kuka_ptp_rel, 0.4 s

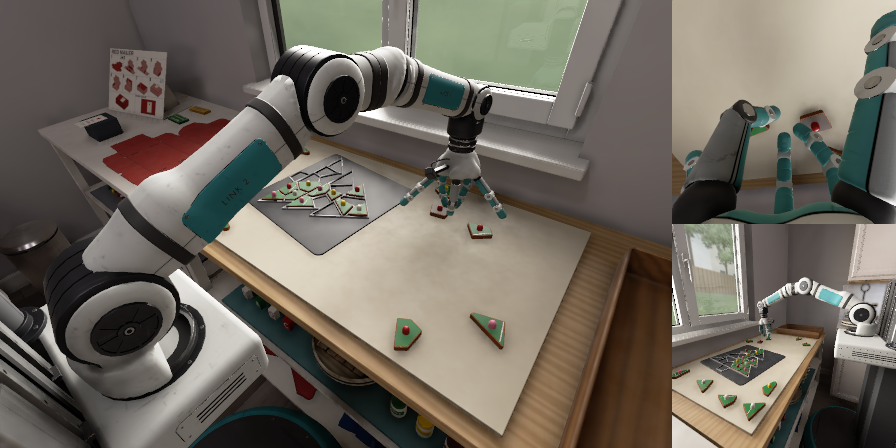R joints 9 59 55 -3 72 -31, 736 -124 82, -10 -3 -99, 92 39 -11, 25, tips 0 -21 147, 112 -36 130, 12 16 147, -12 17 147, -112 -37 130. Torso joints 624. Base. Camera 47 -381 613, 56 53 -63, 64 -76 -7

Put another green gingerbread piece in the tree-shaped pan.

PTP_REL {A1 4.67, A2 8.14, A3 -13.82, A4 0.14, A5 4.42, A6 -4.99}
GRIP(24.6)
